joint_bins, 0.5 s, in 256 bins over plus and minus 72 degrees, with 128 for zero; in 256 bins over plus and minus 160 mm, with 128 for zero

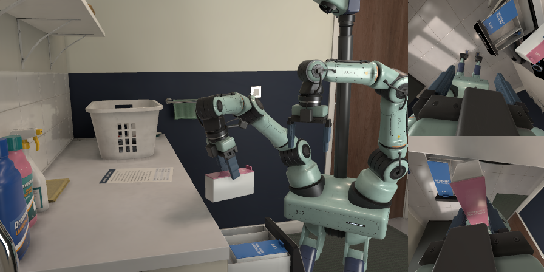R joints 11 32 24 52 -23 108 35, 403 -242 1024, -30 16 -94, -47 -88 0, 50. L joints -47 20 0 76 -20 93 46, 296 -28 1114, 0 0 -100, 0 -100 0, 94. Torso joints 280. Camera 1294 231 1332, -83 -53 -19, -54 84 -1

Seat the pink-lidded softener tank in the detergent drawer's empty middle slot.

129 129 125 153 132 98 146 107 128 128 128 128 128 128 128 255 128
